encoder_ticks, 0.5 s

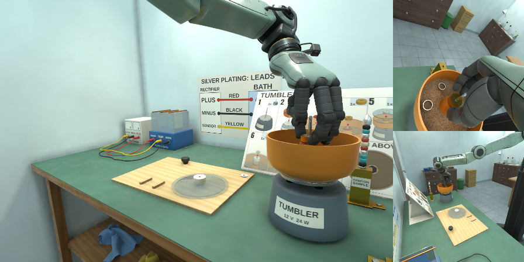R joints 3 65 21 -33 -103 117, 752 -147 187, 1 0 -100, -53 -85 0, 37, tips 19 28 149, 31 84 150, 8 84 150, -14 49 77. Torso joints 756. Camera 334 -336 272, 59 79 -18, 79 -61 -4
2077,2784,2283,1676,875,3381,37,19,28,149,31,84,150,8,84,150,-14,49,77,756

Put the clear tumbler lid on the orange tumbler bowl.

2073,2707,2493,1639,805,3244,37,19,28,149,31,85,150,8,84,150,-14,48,79,756
